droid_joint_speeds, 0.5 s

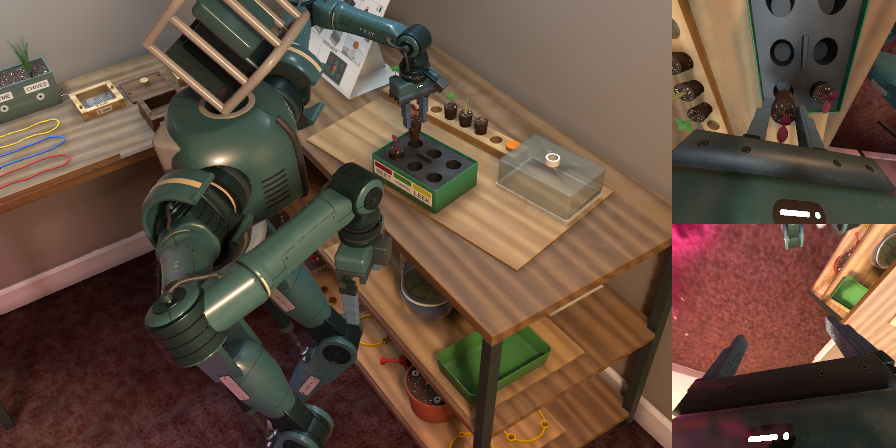R joints 125 60 -101 123 -64 98 -118, 344 -234 301, 0 0 -100, 0 100 0, 110. L joints 83 109 -87 126 -90 85 -28, 261 461 144, 0 0 -100, -71 -71 0, 33. Torso joints 388. Base. Camera 617 -1012 1191, -27 69 -67, 95 31 -7

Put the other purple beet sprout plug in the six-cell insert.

[0.00, 0.00, 0.00, 0.00, 0.00, 0.00, 0.00, 0.00, -0.14, -0.07, -0.19, -0.06, -0.14, -0.28, 0.00, 0.71, 0.000, 0.000, 0.000, 0.000]
